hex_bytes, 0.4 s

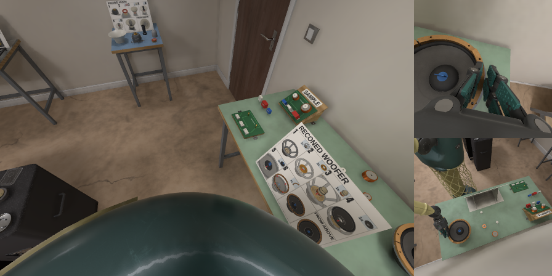R 793 667 -62, 62 78 13, 20 0 -98, 13. Base. Camera 807, 0 80 60, 100 0 0

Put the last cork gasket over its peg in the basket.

7CB863822800800800EFE800800800
